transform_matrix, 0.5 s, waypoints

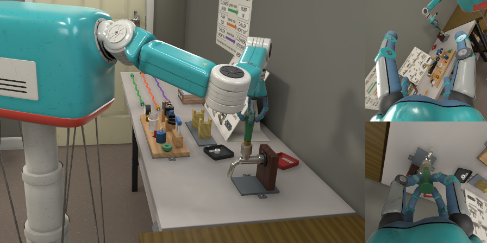R 205 -610 1132, 1 0 -100, 98 20 1, 28, tips 0 -20 124, 21 0 124, 0 21 124, -20 0 124. L 438 187 1301, -18 -98 -7, -98 18 -4, 126, tips 0 73 123, 73 0 123, 0 -73 123, -73 0 123. Base. Camera -998 -711 1561, 90 24 -36, 27 -96 5
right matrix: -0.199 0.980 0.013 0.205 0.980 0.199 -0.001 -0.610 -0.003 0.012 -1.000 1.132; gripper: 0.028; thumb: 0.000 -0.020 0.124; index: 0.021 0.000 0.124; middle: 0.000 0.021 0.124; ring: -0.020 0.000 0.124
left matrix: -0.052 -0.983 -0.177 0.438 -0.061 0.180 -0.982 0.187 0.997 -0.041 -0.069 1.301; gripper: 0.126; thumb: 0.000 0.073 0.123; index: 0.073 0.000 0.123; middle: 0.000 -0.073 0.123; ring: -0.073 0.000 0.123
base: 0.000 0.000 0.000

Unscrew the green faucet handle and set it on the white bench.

right matrix: -0.579 0.815 0.017 0.205 0.816 0.579 -0.001 -0.610 -0.010 0.013 -1.000 1.132; gripper: 0.009; thumb: 0.000 0.004 0.109; index: -0.010 0.000 0.103; middle: 0.000 -0.012 0.102; ring: 0.012 0.000 0.102
left matrix: -0.053 -0.983 -0.176 0.438 -0.061 0.180 -0.982 0.187 0.997 -0.041 -0.070 1.301
base: 0.000 0.000 0.001
